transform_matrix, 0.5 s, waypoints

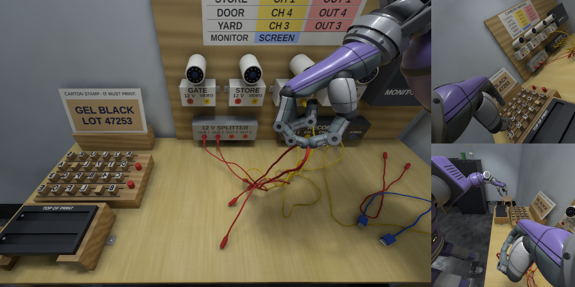R 358 -126 338, -50 2 -86, 30 94 -15, 0, tips 18 38 107, 19 51 109, 6 45 62, -10 43 56. L 382 460 222, 35 -14 -93, -86 35 -38, 17, tips 15 -24 124, 16 -69 125, 6 -43 74, -10 -40 66. Base. Head 0 43. Camera 177 0 516, 74 0 -68, 0 -100 0
right matrix: -0.812 0.296 -0.503 0.358 0.333 0.943 0.016 -0.126 0.479 -0.155 -0.864 0.338; gripper: 0.000; thumb: 0.018 0.038 0.107; index: 0.019 0.051 0.109; middle: 0.006 0.045 0.062; ring: -0.010 0.043 0.056
left matrix: -0.380 -0.856 0.350 0.382 -0.925 0.353 -0.139 0.460 -0.004 -0.376 -0.926 0.222; gripper: 0.017; thumb: 0.015 -0.024 0.124; index: 0.016 -0.069 0.125; middle: 0.006 -0.043 0.074; ring: -0.010 -0.040 0.066
base: 0.000 0.000 0.000
head: -0.001 0.743

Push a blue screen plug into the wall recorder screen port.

right matrix: -0.799 0.296 -0.524 0.366 0.343 0.939 0.007 -0.124 0.494 -0.174 -0.852 0.370; thumb: 0.020 0.053 0.098; index: 0.023 0.037 0.097; middle: 0.006 0.045 0.063
left matrix: -0.380 -0.856 0.350 0.380 -0.925 0.353 -0.139 0.460 -0.004 -0.377 -0.926 0.221; thumb: 0.015 -0.025 0.124; index: 0.015 -0.069 0.125; middle: 0.007 -0.044 0.075
